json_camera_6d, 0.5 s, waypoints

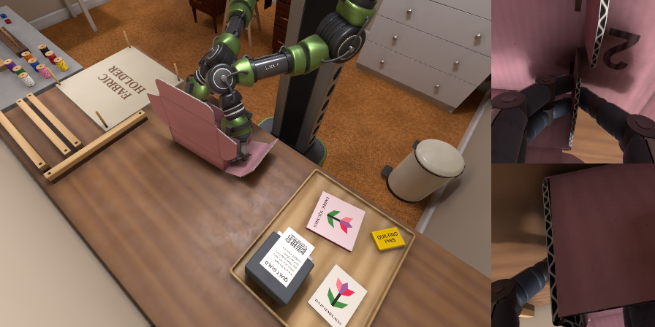R -192 -147 876, -30 86 41, 80 46 -39, 5, tips 0 -13 144, 12 8 145, -12 10 146. L -46 -22 782, -18 71 68, 82 49 -30, 0, tips 0 8 144, 12 -6 146, -12 -6 145. Base. Camera 690, 1 -54 -84
{"right": {"position": [-0.192, -0.147, 0.876], "rotation": [0.520, -0.211, 0.828, 0.801, 0.456, -0.387], "gripper": 0.005, "thumb": [0.000, -0.013, 0.144], "index": [0.012, 0.008, 0.145], "middle": [-0.012, 0.010, 0.146]}, "left": {"position": [-0.046, -0.022, 0.782], "rotation": [0.542, -0.505, 0.672, 0.821, 0.488, -0.297], "gripper": 0.000, "thumb": [0.000, 0.008, 0.144], "index": [0.012, -0.006, 0.146], "middle": [-0.012, -0.006, 0.145]}, "base": [0.000, 0.000, 0.000]}

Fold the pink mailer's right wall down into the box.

{"right": {"position": [-0.192, -0.144, 0.876], "rotation": [0.521, -0.212, 0.827, 0.801, 0.455, -0.388], "gripper": 0.000, "thumb": [0.000, -0.005, 0.142], "index": [0.012, 0.000, 0.142], "middle": [-0.012, 0.001, 0.142]}, "left": {"position": [-0.047, -0.019, 0.784], "rotation": [0.547, -0.510, 0.664, 0.819, 0.488, -0.300], "gripper": 0.012, "thumb": [0.000, 0.018, 0.144], "index": [0.012, -0.016, 0.146], "middle": [-0.012, -0.016, 0.146]}, "base": [0.000, 0.000, 0.000]}
